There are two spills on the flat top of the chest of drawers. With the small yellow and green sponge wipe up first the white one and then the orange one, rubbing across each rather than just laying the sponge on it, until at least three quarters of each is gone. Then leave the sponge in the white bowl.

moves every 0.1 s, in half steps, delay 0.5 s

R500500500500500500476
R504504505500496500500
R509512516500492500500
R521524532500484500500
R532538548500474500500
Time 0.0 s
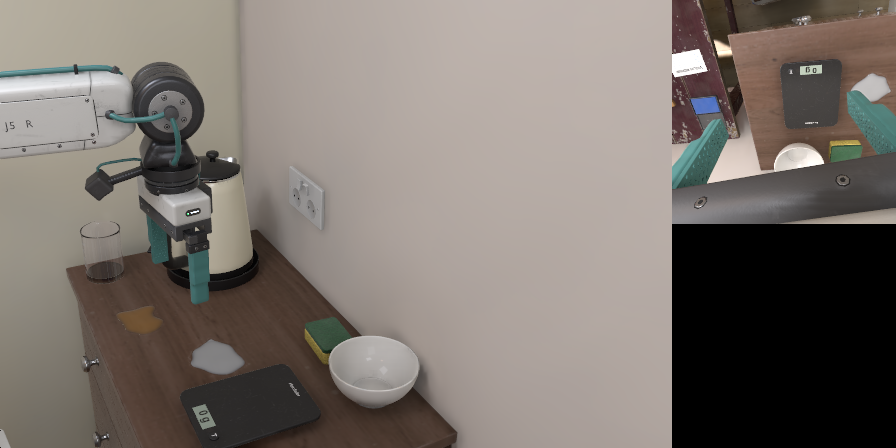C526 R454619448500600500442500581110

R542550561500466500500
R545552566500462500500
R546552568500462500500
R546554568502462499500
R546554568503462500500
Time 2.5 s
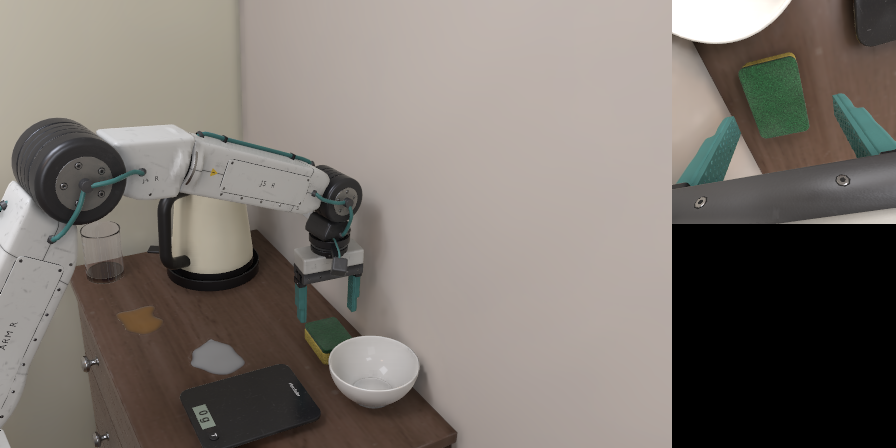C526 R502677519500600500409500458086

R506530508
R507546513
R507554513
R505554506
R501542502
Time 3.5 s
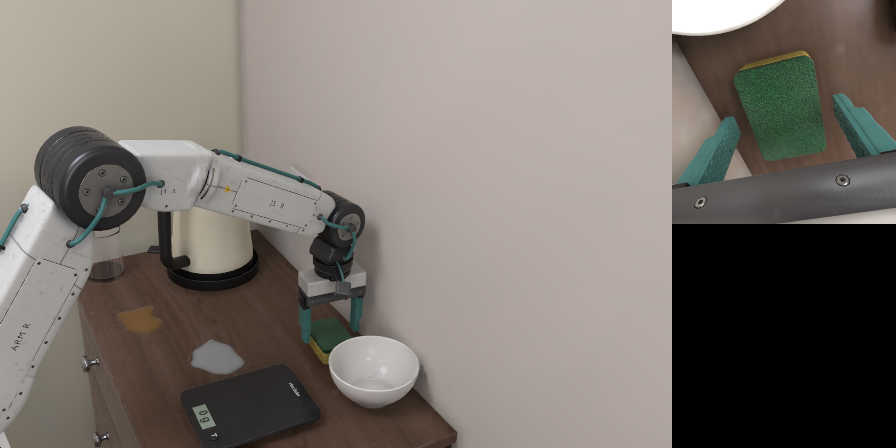C526 R503691521500600500409500458086

hold
hold
hold
hold
hold
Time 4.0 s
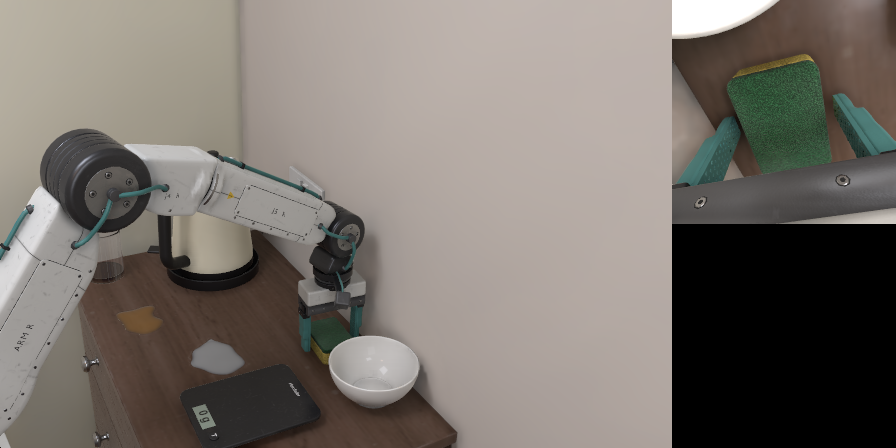C526 R503694521500600500409500458086

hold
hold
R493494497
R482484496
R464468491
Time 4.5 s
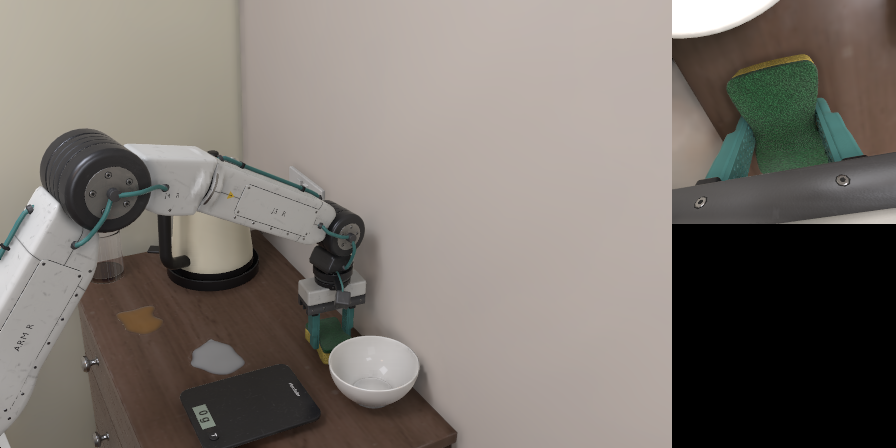C526 R503694521500600500409500458052

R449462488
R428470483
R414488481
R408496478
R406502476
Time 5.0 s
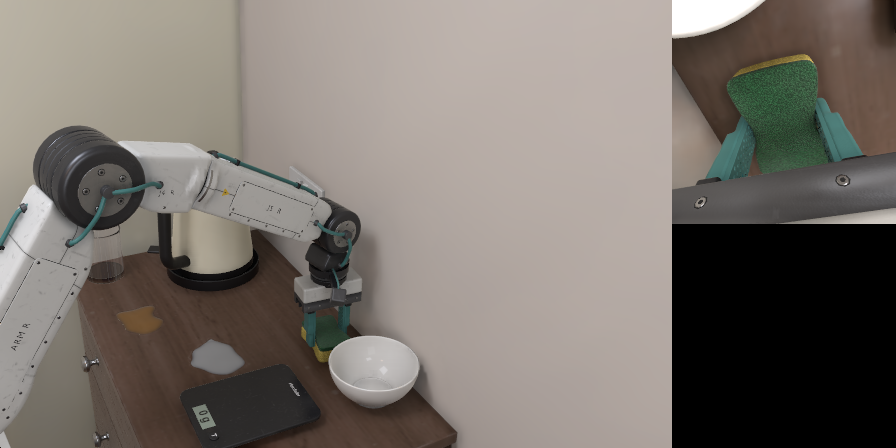C526 R501691521500600500409500458052

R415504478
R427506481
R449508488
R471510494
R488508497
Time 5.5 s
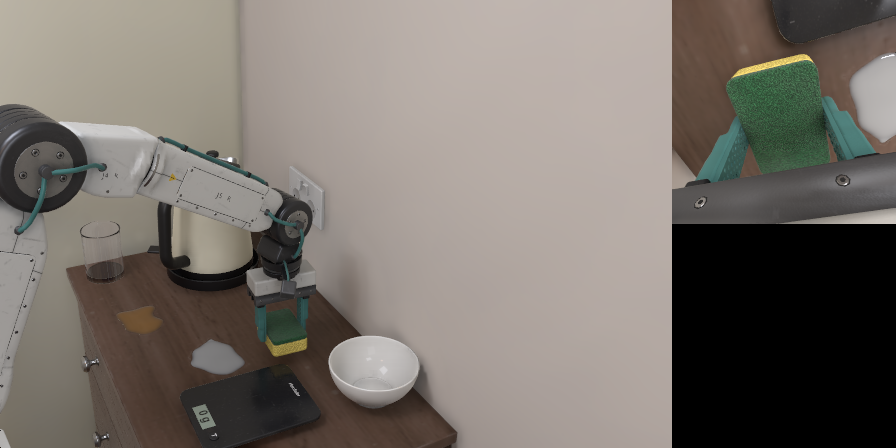C526 R476687515501600500409501458064

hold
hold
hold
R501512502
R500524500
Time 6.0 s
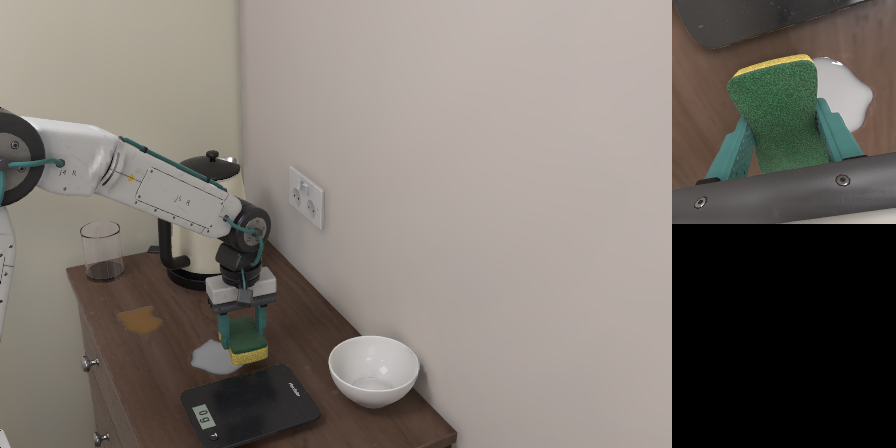C526 R464689512500600500409500458052

R493528497
R485524493
R467514485
R447504474
R435504468
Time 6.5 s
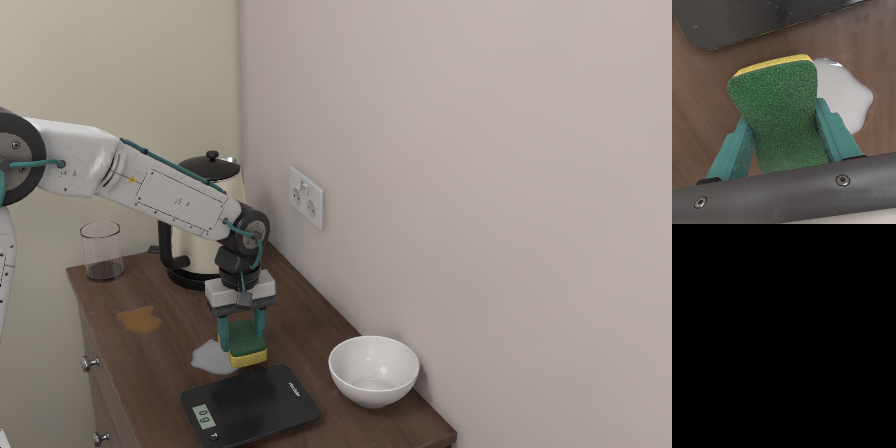C526 R464691512500600500409500458052

R433504469
R439502477
R447502489
R457502516
R471504541
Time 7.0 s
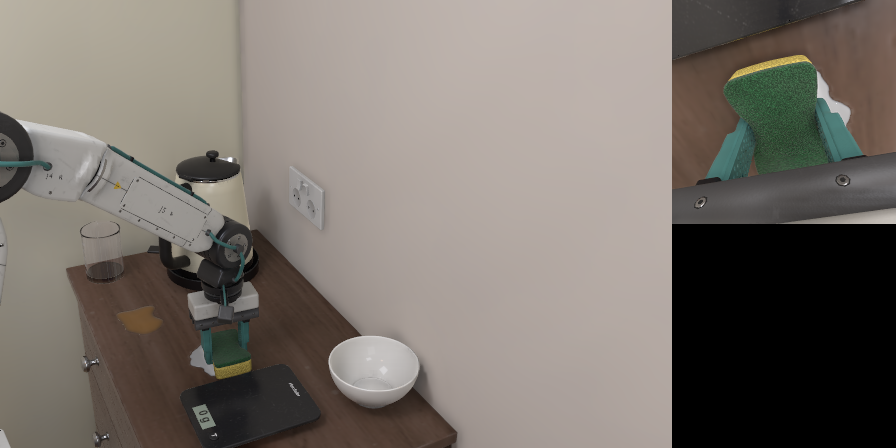C526 R454695507501600500409501458052

R496504545
R520502538
R545502534
R562502534
R568502532
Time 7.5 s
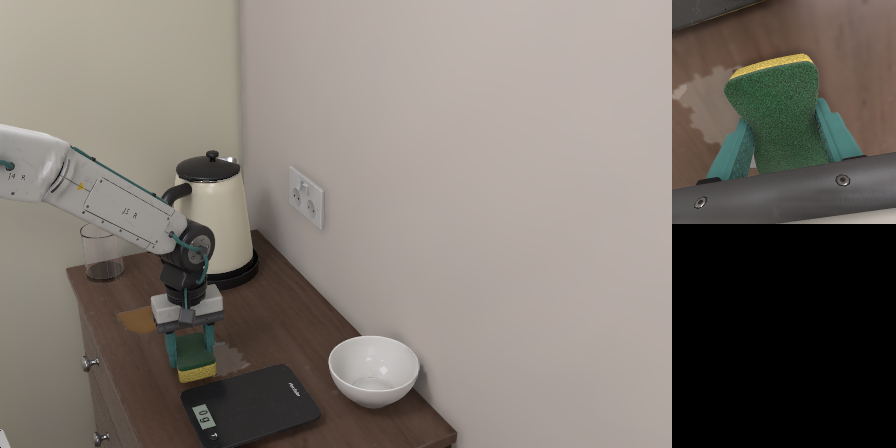C526 R441695509501600500409501458052

R561502530
R541498522
R519490516
R494474512
R473460510
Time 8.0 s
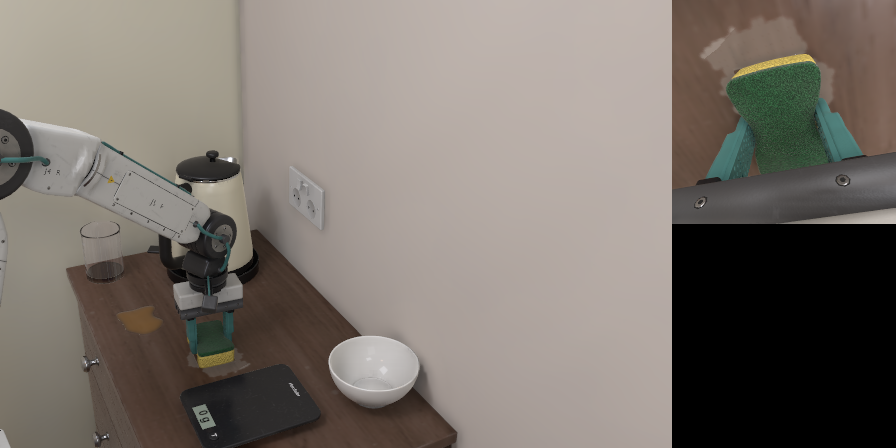C526 R453695518500600500409500458052

R470462507
R479474505
R490486503
hold
hold
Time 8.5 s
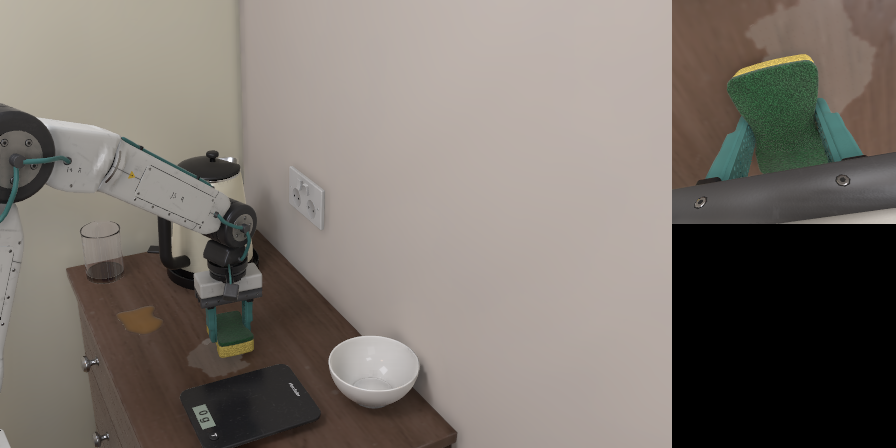C526 R456689523500600500409500458052

R489500505500510500500
R475502510500520500500
R465502516500528500500
R457504519500534500500
R452504520500538500500
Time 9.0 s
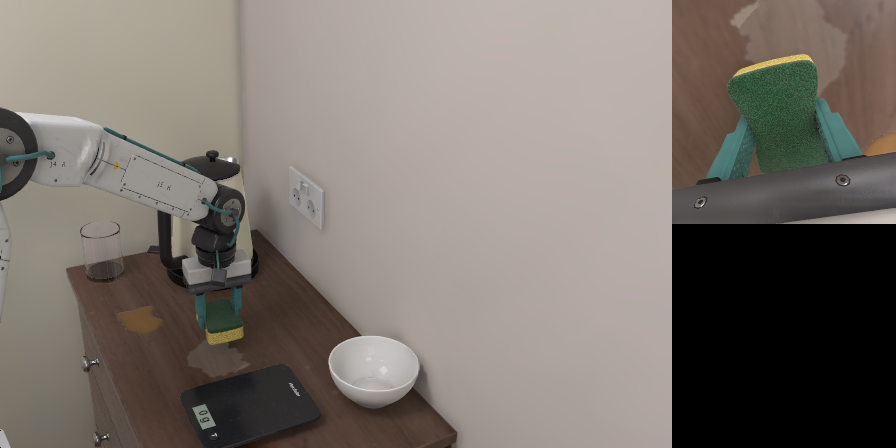C526 R453686523500600500409500458052

R452504520500538500500
R452502520501538502500
R452504520501538502500
R454506521500538500500
R455508520500536500500
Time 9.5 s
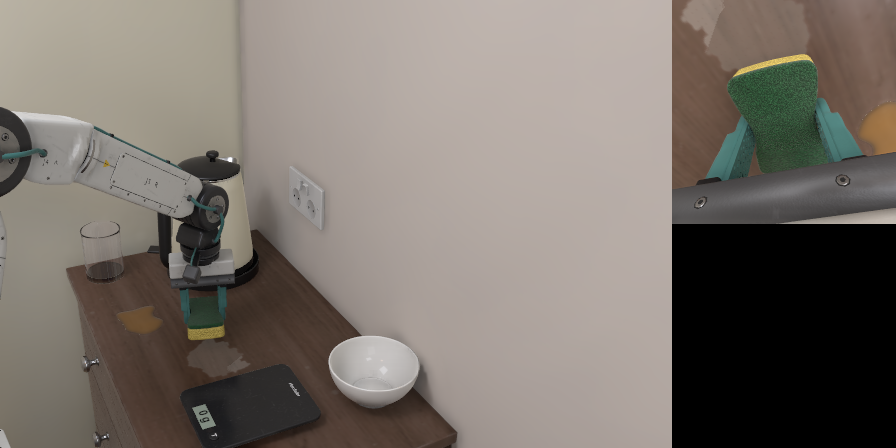C526 R443687528500600500401500485052

R460516517500532500500
R465524513500528500500
R468530513501518502500
R466528515
R451518518
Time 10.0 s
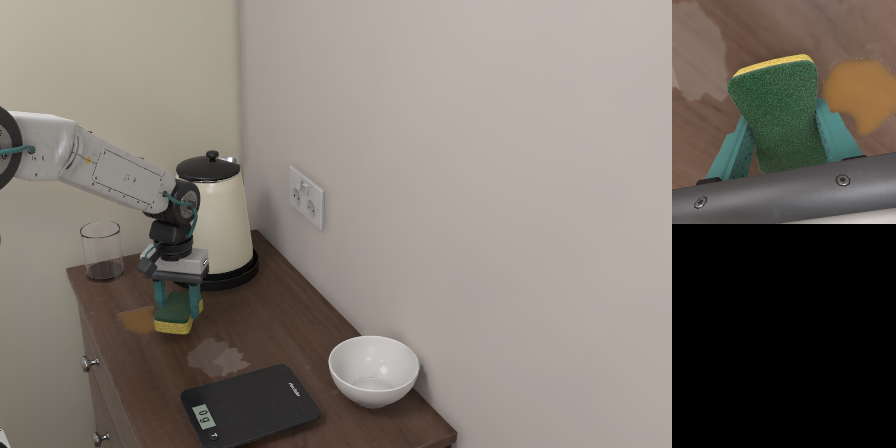C526 R430688533500600500402500521052

R438506523500500500500
R430502526
R429502524
R432502522
R443502517
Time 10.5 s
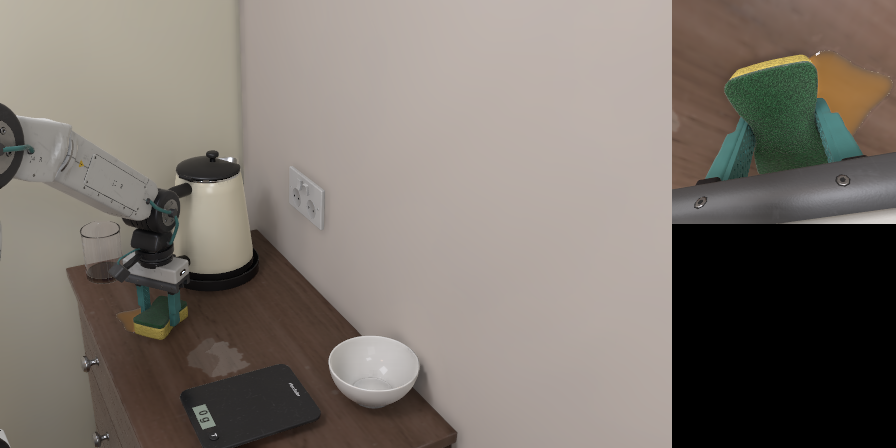C526 R421694537500600500406500535052

R468502501
R498502487
R532502477
R559502472
R573502472
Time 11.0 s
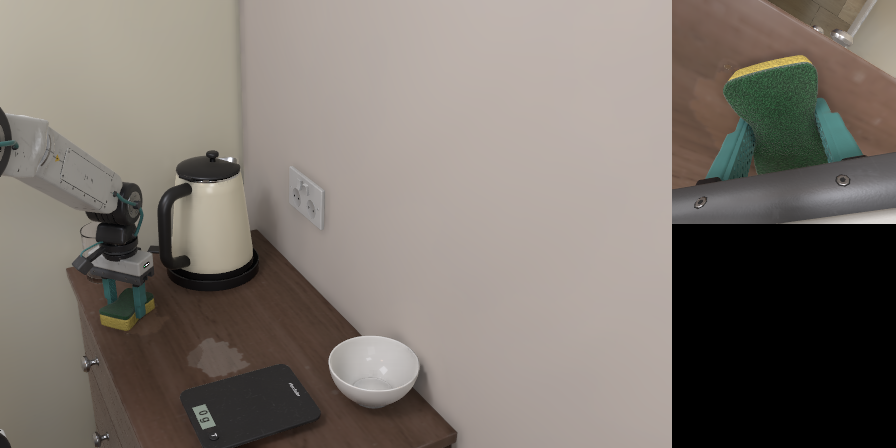C526 R402695544501600500406501535052

R574502473
R568500475
R560494477
R551476478
R543458481
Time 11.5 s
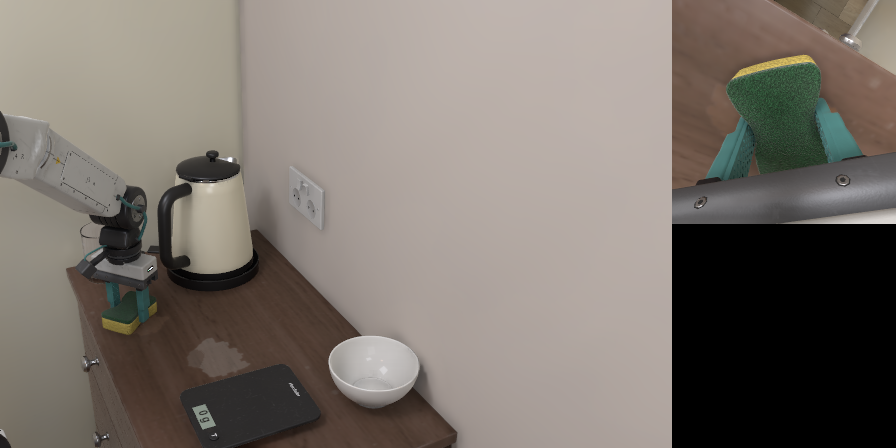C526 R411695539500600501406500535052

R532458487
R522472489
R511486495
hold
hold
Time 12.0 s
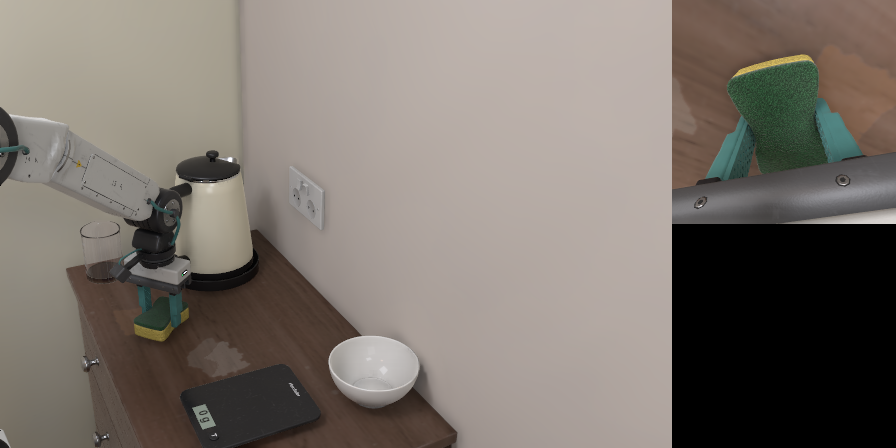C526 R425691533500600501406500535052

hold
R508490497500502500500
R517480493
R533464484500504500500
R550456476500508500500
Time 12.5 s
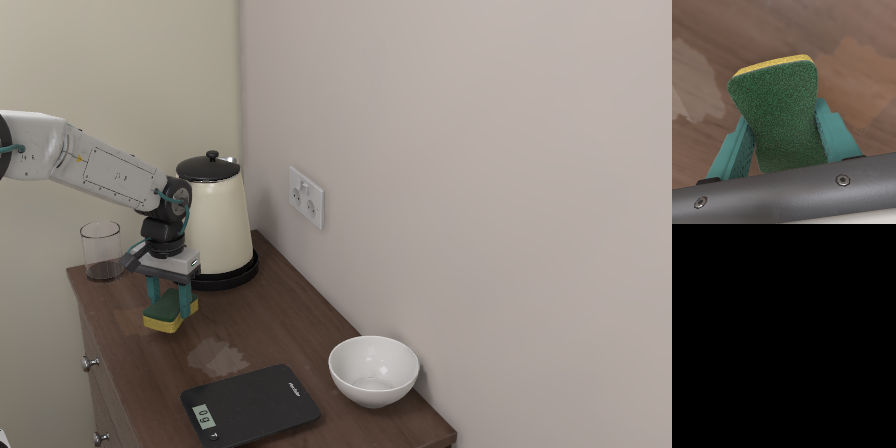C526 R429686531500600500406500535052

R570460467500510500500
R586472462500510500500
R591486459497510500500
R593492458499510498500
R593494458500510500500
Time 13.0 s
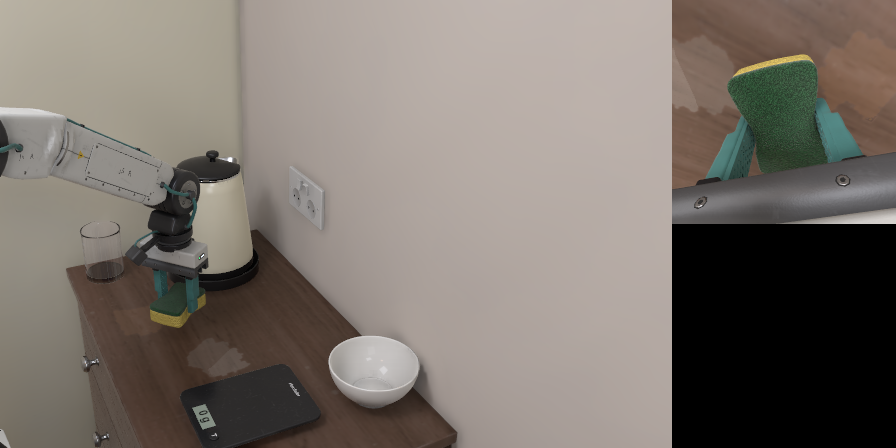C526 R435680529500600500407500537052

R593494458500510500500
R593498458499510498500
R593494458499510498500
R593496458499510498500
R593496458499510498500
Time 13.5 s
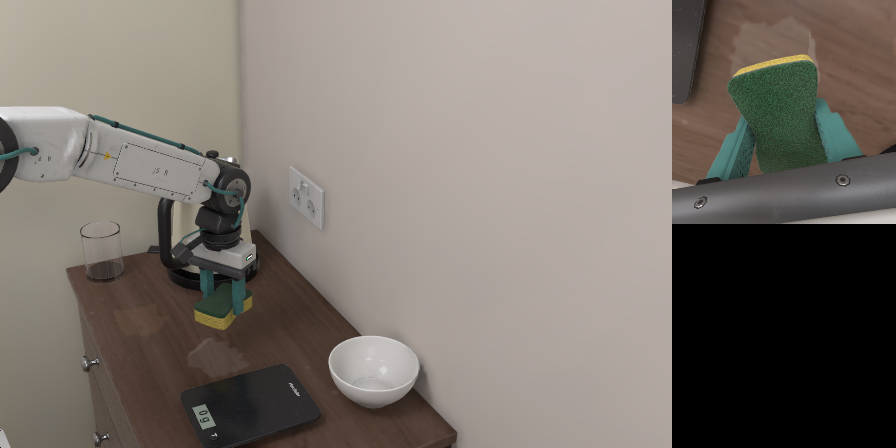C526 R461674516499600500412499547052

R593494458500510500500
R593494458500510500500
R594494459499510498500
R592496460499508498500
R585496461499508498500
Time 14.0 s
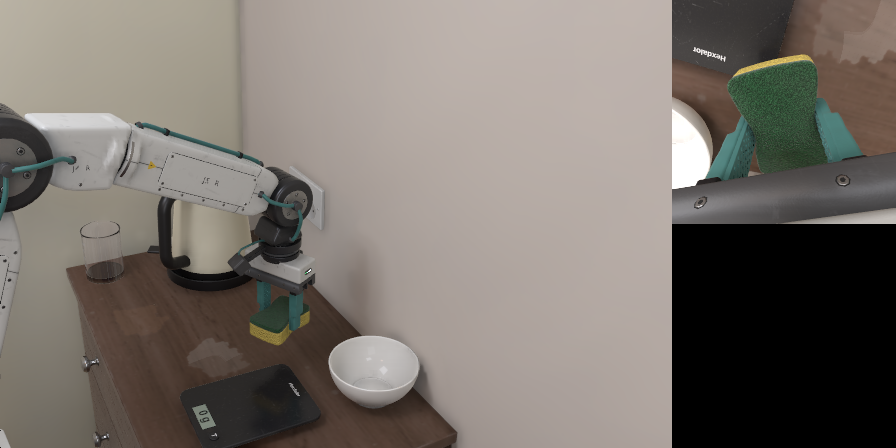C526 R487673504500600500417500555052

R574498466500508500500
R550502476500506500500
R529506486
R513504493500502497500
hold
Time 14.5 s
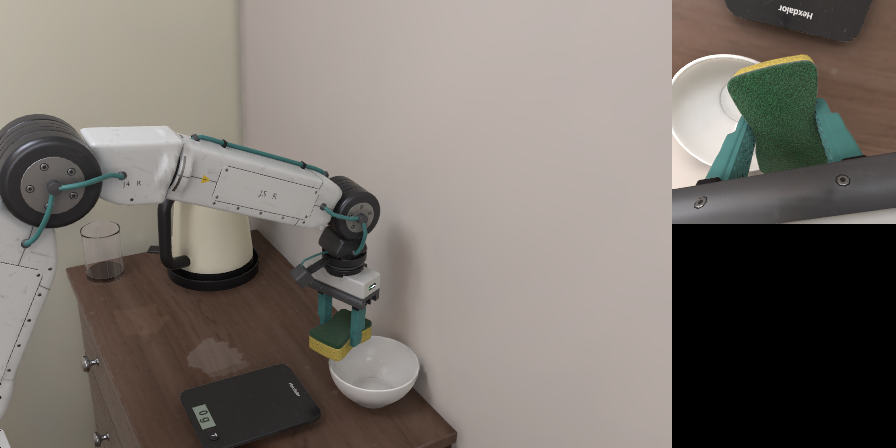C526 R510672494500600500421500562052

hold
hold
R503508500
R506518498
R509534496
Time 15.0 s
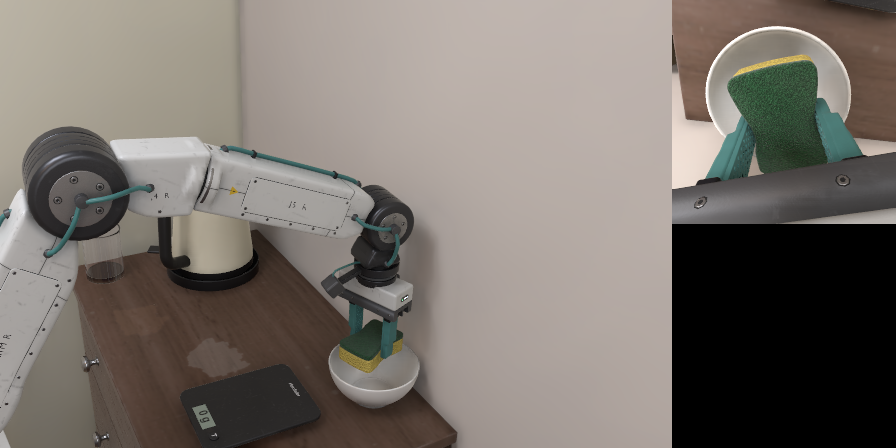C526 R520673489500600500424500565052

R509546496
R506550498
R502546499
R502536499
R502524499
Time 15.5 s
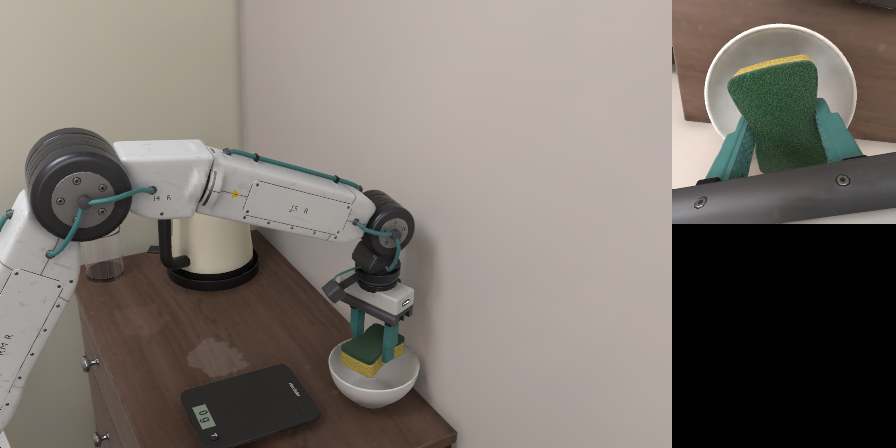C526 R521675489500600500424500565052

R500510500
R498504501
hold
R500500500
R500500500500500500524
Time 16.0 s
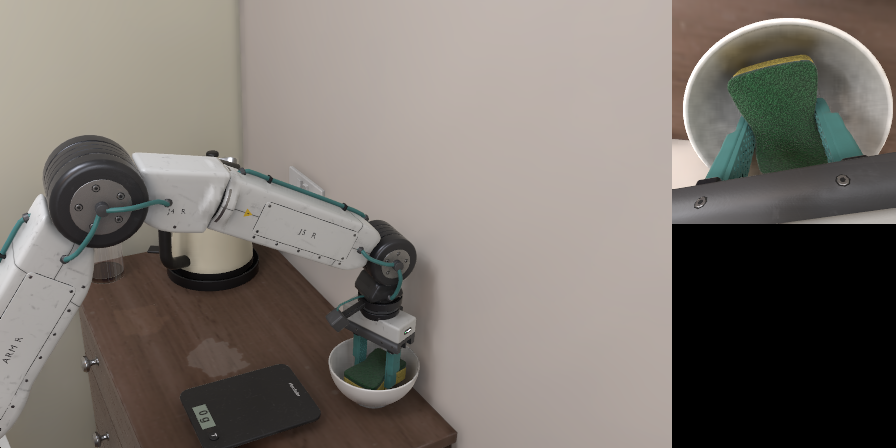C526 R522688488500600500424500565052

hold
hold
hold
hold
hold
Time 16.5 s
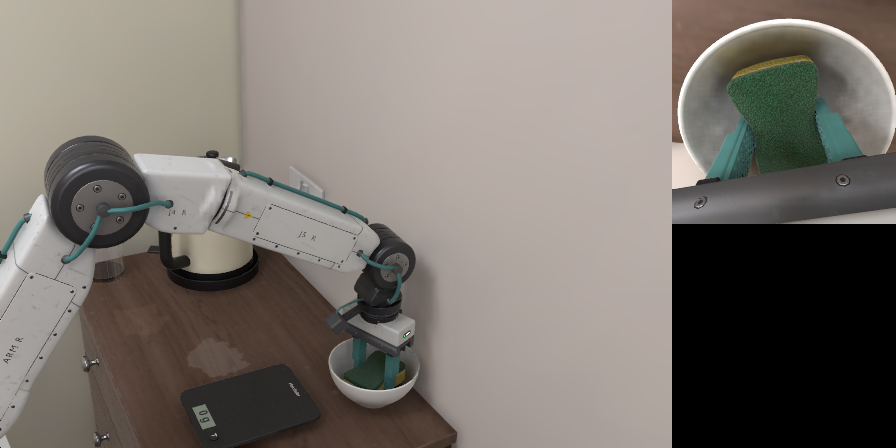C526 R522688488500600500424500565052

R500498500
R500490500
R500478500
R499458498
R495442496500500500534
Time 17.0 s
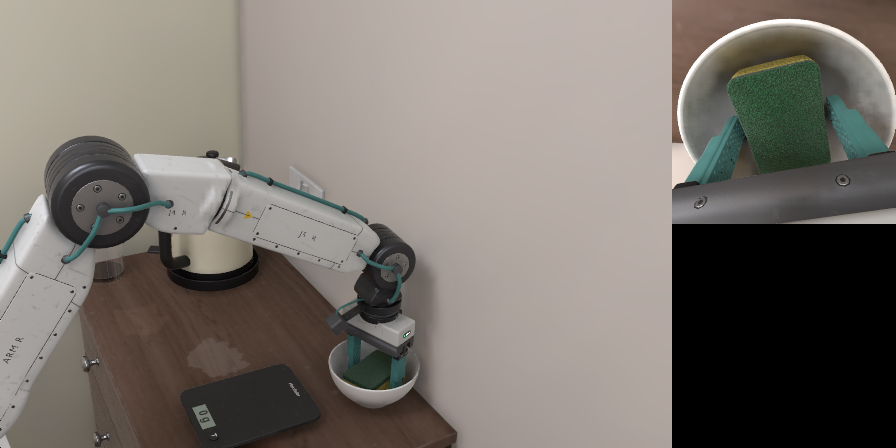C526 R522688488500600500424500565076

R479434491
R463434483
R451434476
R444436474
R445440475
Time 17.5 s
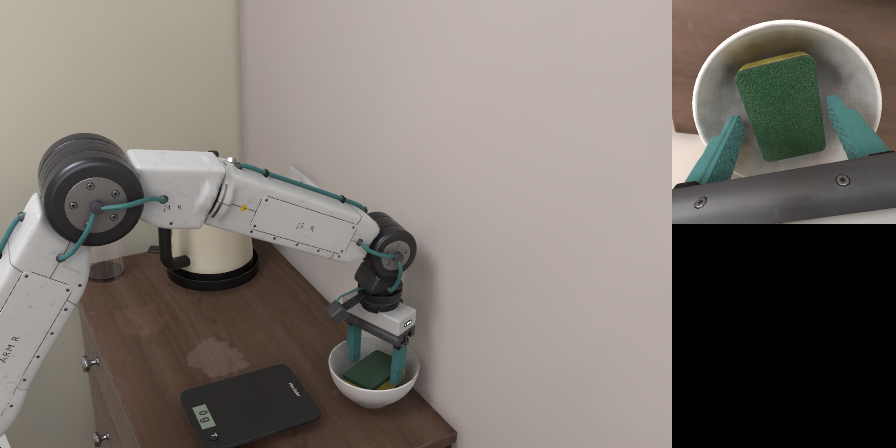C526 R521680488500600500424500565076

R456452480
R469468485
R481480491
R492490496
hold
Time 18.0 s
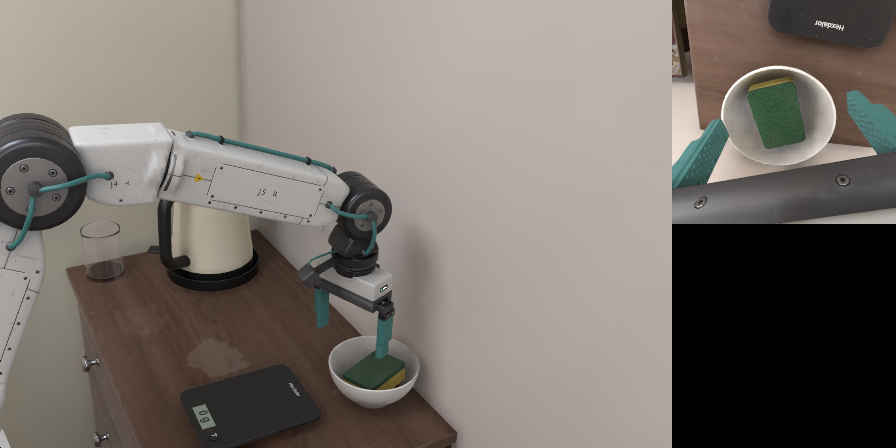C526 R508662482501600500424500565110

hold
hold
hold
hold
hold
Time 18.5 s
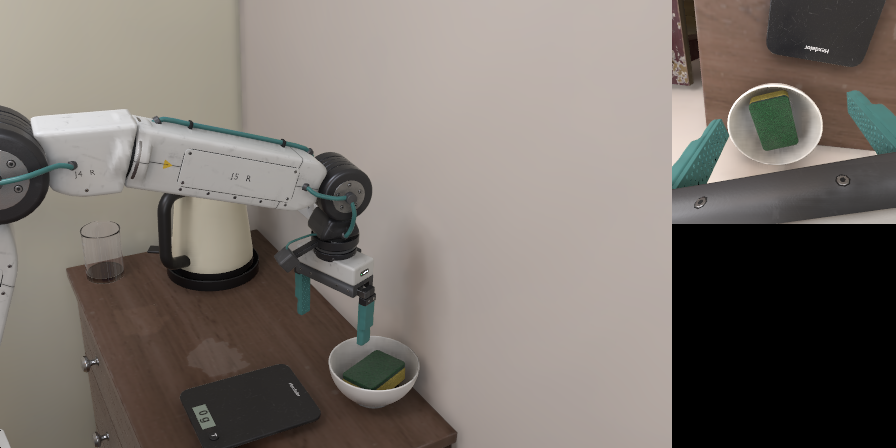C526 R504657480500600500424500565110

hold
hold
hold
hold
hold
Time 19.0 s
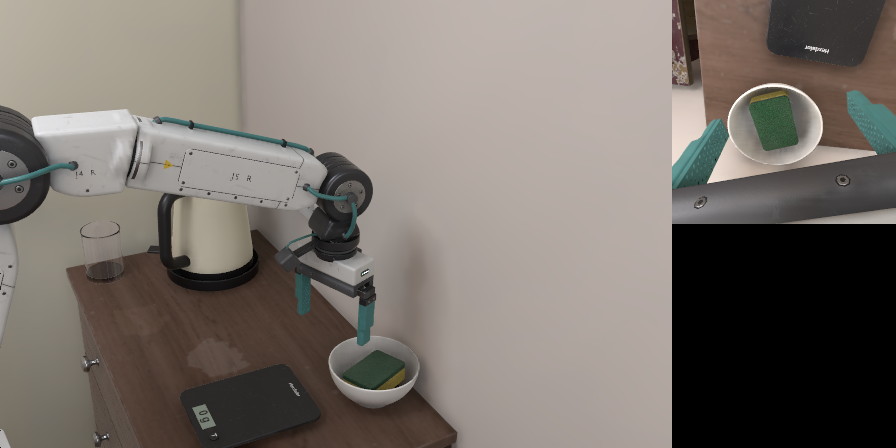C526 R504657480500600500424500565110

hold
hold
hold
hold
hold
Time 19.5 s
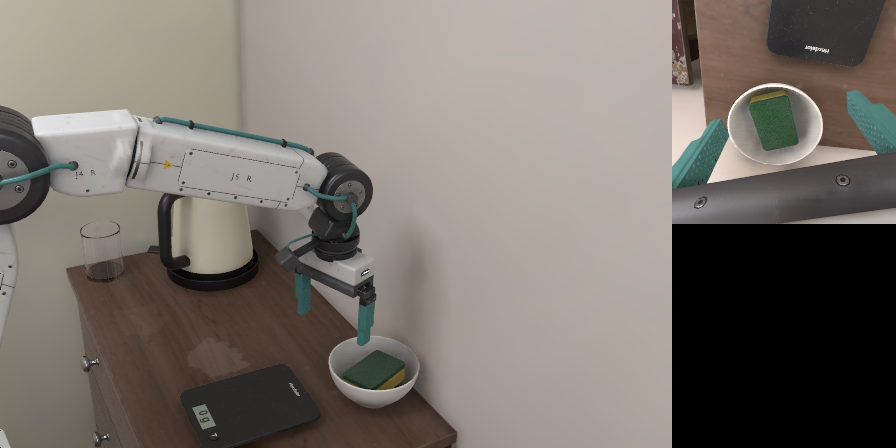C526 R504657480500600500424500565110

hold
hold
hold
hold
hold
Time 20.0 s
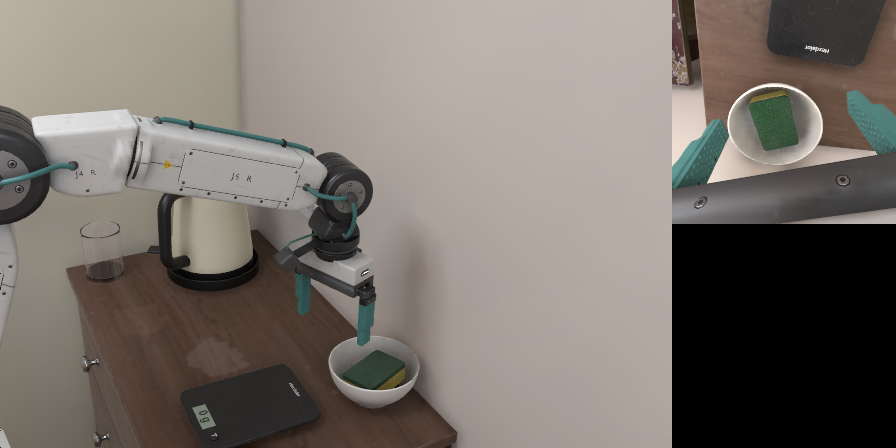C526 R504657480500600500424500565110

done
